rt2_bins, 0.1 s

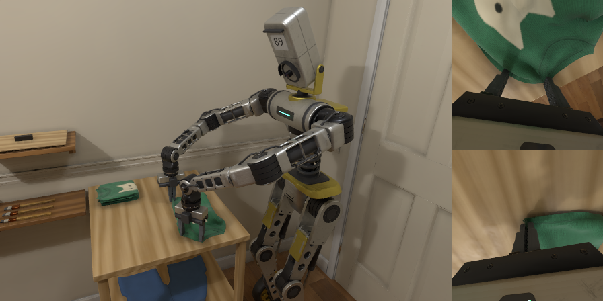R 510 -222 800, 0 0 -100, -100 -2 0, 3. L 499 55 794, -1 0 -100, -69 72 0, 70. Base. Camera 748 950 1488, -36 -86 -36, -93 38 2

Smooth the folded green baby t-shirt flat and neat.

0 128 127 128 128 128 128 255 129 129 128 128 128 136 93 128 128 128
